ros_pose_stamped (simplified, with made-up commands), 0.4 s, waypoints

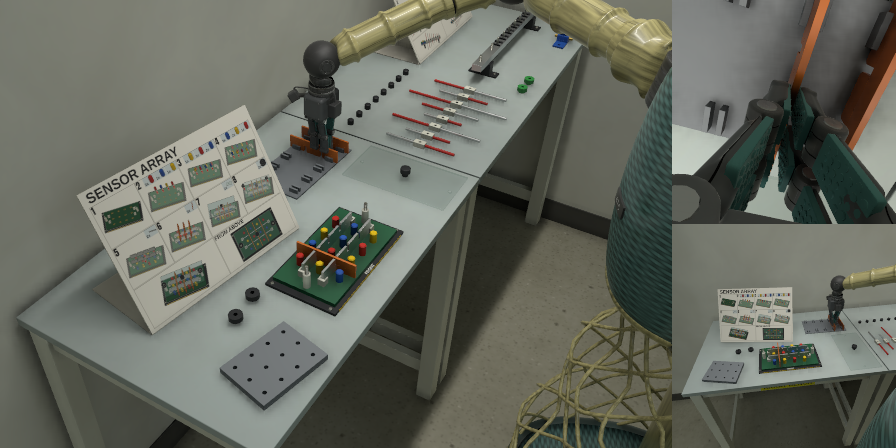R 802 -467 47, 1 0 -100, -40 -91 -1, 5. Camera 549 1049 1058, 11 -76 -64, -99 -15 1
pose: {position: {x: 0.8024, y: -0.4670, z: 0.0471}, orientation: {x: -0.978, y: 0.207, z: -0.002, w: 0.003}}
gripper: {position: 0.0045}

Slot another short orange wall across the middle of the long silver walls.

pose: {position: {x: 0.8026, y: -0.4666, z: 0.0603}, orientation: {x: -0.978, y: 0.206, z: 0.000, w: 0.004}}
gripper: {position: 0.0000}
